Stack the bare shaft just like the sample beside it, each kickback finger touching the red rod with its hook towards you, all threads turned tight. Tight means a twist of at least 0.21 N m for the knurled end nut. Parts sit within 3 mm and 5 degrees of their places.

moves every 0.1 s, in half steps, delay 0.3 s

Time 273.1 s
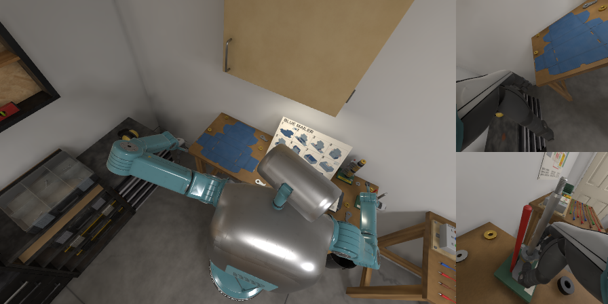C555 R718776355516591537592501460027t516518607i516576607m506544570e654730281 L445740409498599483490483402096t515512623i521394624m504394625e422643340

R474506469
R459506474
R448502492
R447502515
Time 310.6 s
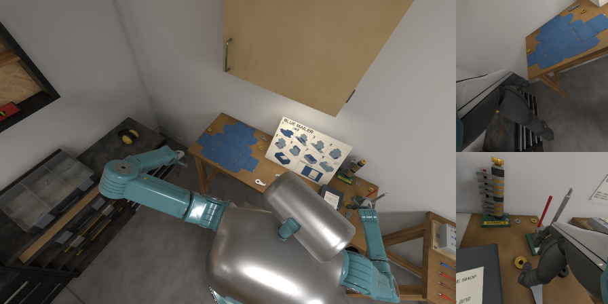C555 R689773352484591539593500538027t516518607i516576608m506543574e658725252 L447740388498599483489483402096t515512623i521394624m504394625e423643320

R498510499500482500500
R500506497499490502500
R501502498
hold
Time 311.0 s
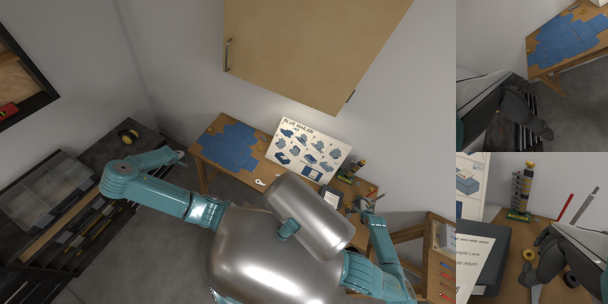C555 R686777351471590533575500567027t516518607i516576608m506543574e664718251 L447740388498599483489483402096t515512623i521394624m504394625e423643320

hold
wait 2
R508516512
R516532524503502500500
R518538525
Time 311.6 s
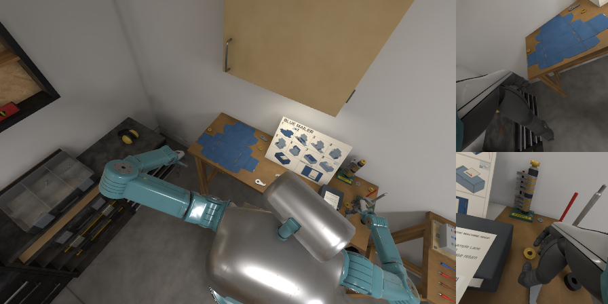C555 R686778351469590531572500570027t516518607i516576608m506543574e665716251 L447740388498599483489483402096t515512623i521394624m504394625e423643320

R515538520
R508534512
R505526504
R502516501
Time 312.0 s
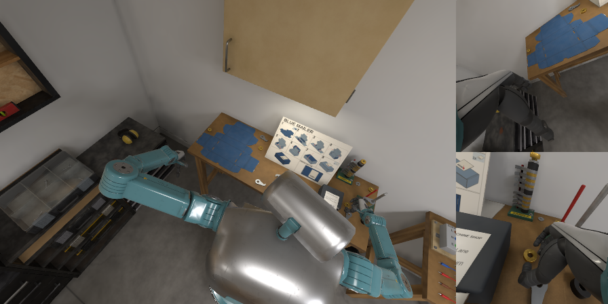C555 R688783355469590532572500569027t516518607i516576608m506543574e663720257 L447740389498599483489483402096t515512623i521394624m504394625e423643320

hold
Rt499501500
Ri500499500
Rt499503500i500497500
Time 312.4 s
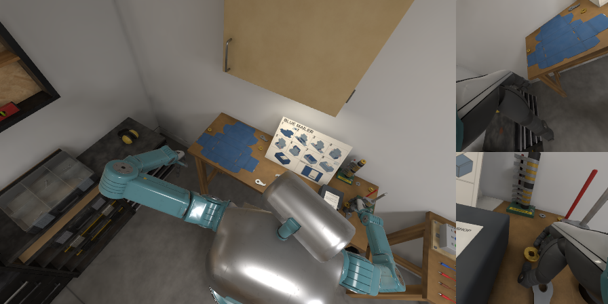C555 R690788356470590532572499569027t517518607i516576608m506543574e661722261 L447740388498599483489483402096t515512623i521394624m504394625e423643320

R500506497t500505500i501495500
R500504497
R501504498i501495500
Ri500495500
Ri500495500
